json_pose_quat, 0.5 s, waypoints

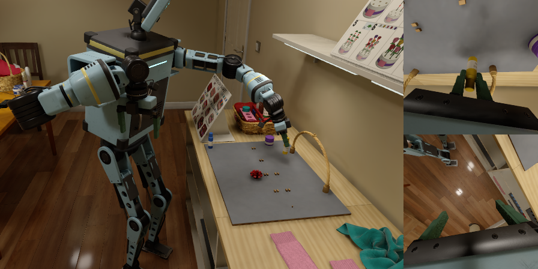R 298 -365 1140, 0 0 -100, 99 17 0, 110. L 682 244 920, 41 10 -91, -24 97 0, 23. Base. Camera 866 -1081 1576, -39 81 -44, 90 44 3
{"right": {"position": [0.298, -0.365, 1.140], "rotation": [0.001, -0.646, -0.764, -0.001], "gripper": 0.110}, "left": {"position": [0.682, 0.244, 0.920], "rotation": [0.216, -0.119, 0.969, 0.025], "gripper": 0.023}, "base": [0.000, 0.000, 0.000]}

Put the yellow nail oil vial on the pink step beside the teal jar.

{"right": {"position": [0.297, -0.364, 1.140]}, "left": {"position": [0.561, 0.380, 0.983], "rotation": [0.198, -0.378, 0.901, 0.084], "gripper": 0.021}}
